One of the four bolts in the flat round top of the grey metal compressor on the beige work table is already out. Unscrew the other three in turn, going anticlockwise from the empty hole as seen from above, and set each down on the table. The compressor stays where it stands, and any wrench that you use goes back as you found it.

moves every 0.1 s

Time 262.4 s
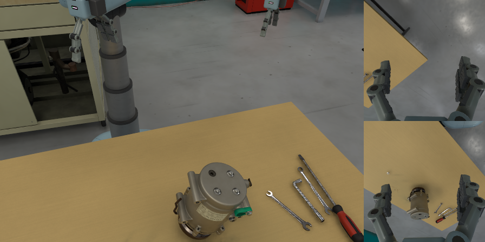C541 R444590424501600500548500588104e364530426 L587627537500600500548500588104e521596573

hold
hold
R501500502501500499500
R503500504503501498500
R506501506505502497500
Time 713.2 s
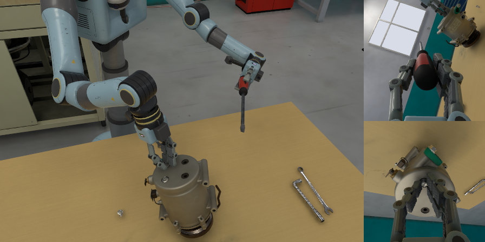C541 R489649381526596488569490572009e417628434 L553642463463486408473596496030e515622561

R499499501485440507500
R499499501485440507500
R499499501484440507500
R499499501484440507500
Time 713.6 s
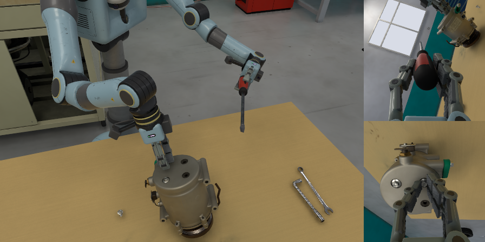C541 R489649381526596488483517597009e417628434 L553642463463486408473596496030e515622561

R500499501484441507500
R500499500484441507500
R500499501484440507500
R501499501484440507500
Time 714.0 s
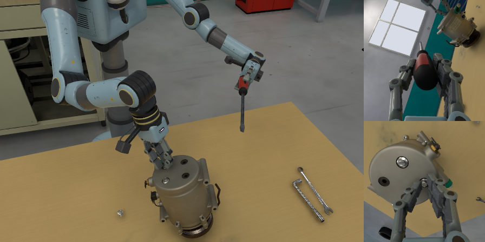C541 R489649381526596488417529549009e417628434 L553642463463486408473596496030e515622561

R501499501484440507500
R502498501484440507500
R502498500485443506500
R502498500490462503500
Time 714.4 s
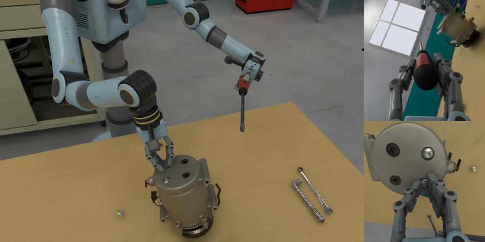C541 R489649381525596488408520468009e418628434 L553642463463486408473596496030e515622561

hold
hold
hold
R502499500500500500513
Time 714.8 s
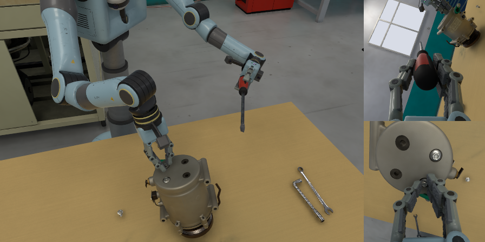C541 R488649381526596488413518454009e417628434 L553642463463486408473596496030e515622561

hold
hold
hold
R500499500503513498500
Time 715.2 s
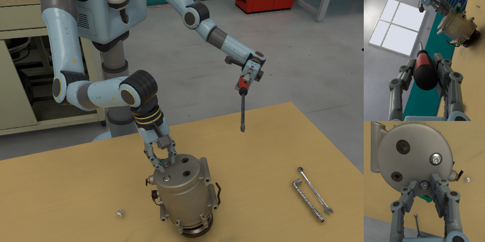C541 R489649381526596488413518454023e418628434 L553642463463486408473596496030e515622561

R500498499509536495500
R501498499513554493500
R500498499515560492500
R500499500516561492500
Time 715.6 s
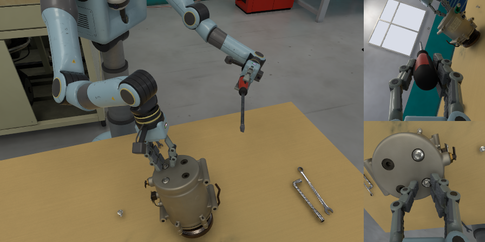C541 R489649381527596487408529526023e418628434 L553642463463486408473596496030e515622561

R500499499517561493500
R500499500517561493500
R500499500516561493500
R499500500516561493500
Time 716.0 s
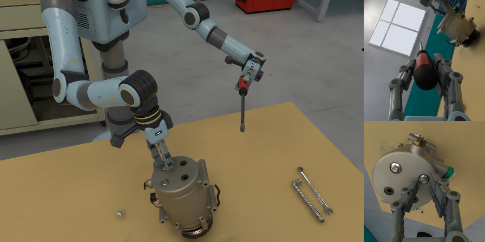C541 R489649381526596488463522590023e418628434 L553642463463486408473596496030e515622561

R499499500516561492500
R499499500516561492500
R499500501516561493500
R499500501516560493500
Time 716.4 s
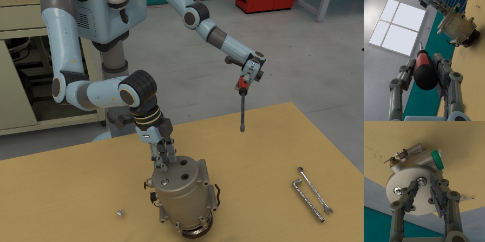C541 R489649381526596488544499590023e418628434 L553642463463486408473596496030e515622561

R499499501516560493500
R499499501516561492500
R499499501516561492500
R499500501517561492500
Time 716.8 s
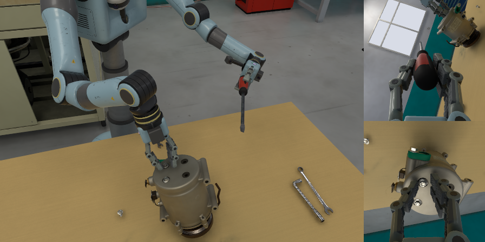C541 R489649381526596487594477525023e418628434 L553642463463486408473596496030e515622561

R500499501517561492500
R500499501516561493500
R500499501516561493500
R500499501516561492500
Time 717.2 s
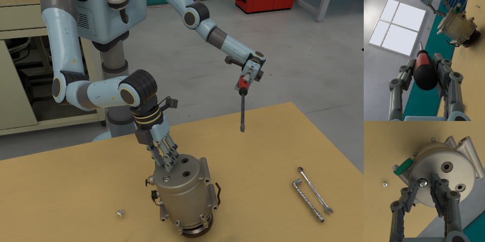C541 R489649381526596488583471452023e418628434 L553642463463486408473596496030e515622561

R500499501516561492500
R500499501516560492500
R500499501516561493500
R500500500513548494500
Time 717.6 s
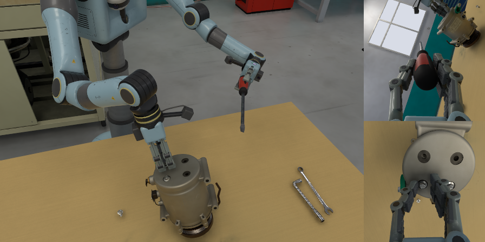C541 R489649381526596488505486401023e418628434 L553642463463486408473596496030e515622561

R500500500507526497500
R499500500502508499500
hold
hold
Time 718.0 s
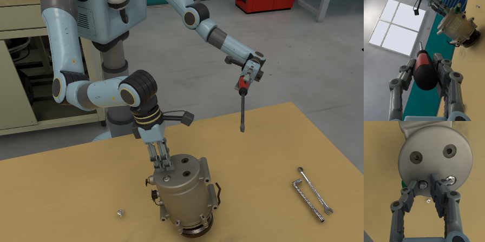C541 R489649381526596488492490401023e418628434 L553642463463486408473596496030e515622561

R499500503
R498500504500499500483
hold
R499500501
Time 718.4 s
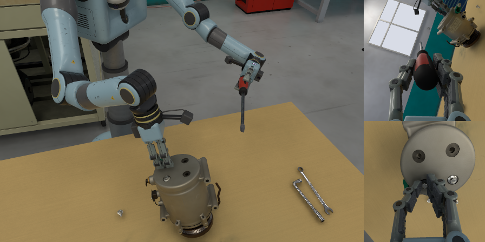C541 R489649382526596488492489401010e417628434 L553642463463486408473596496030e515622561

R500500501
hold
hold
R500499500499496500500
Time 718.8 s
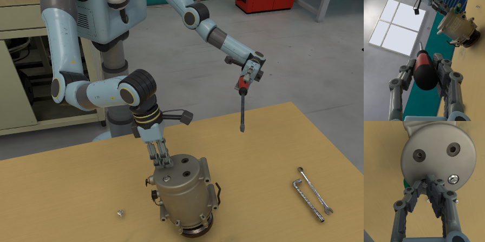C541 R489649382526596488493489401007e417628434 L553642463463486408473596496030e515622561

R500499500494477502500
R500499500488456505500
R500499500485442507500
R500499500484439507500
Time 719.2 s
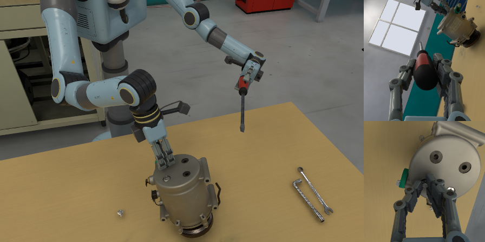C541 R489649382526596488550476417007e417628434 L553642463463486408473596496030e515622561

R500499500484438507500
R500499500484438506500
R500499500484438507500
R500499499483439507500
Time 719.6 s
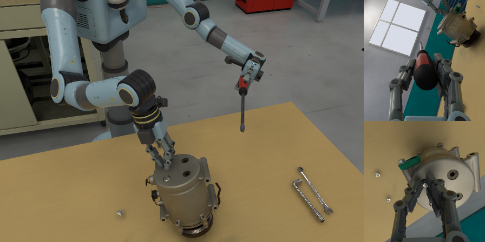C541 R488649382526596488596473489007e417628434 L553642463463486408473596496030e515622561

R501499499483439507500
R501499500484439507500
R501499500484439507500
R501499500484439507500
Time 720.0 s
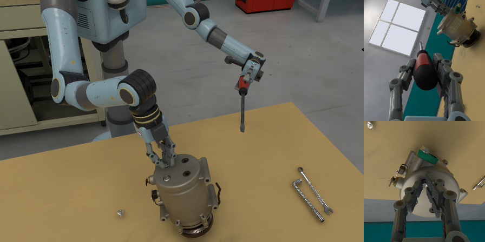C541 R489649382526596488572489568007e417628434 L553642463463486408473596496030e515622561

R501499500484439507500
R501499500484439507500
R501499500484439507500
R501499500484439507500
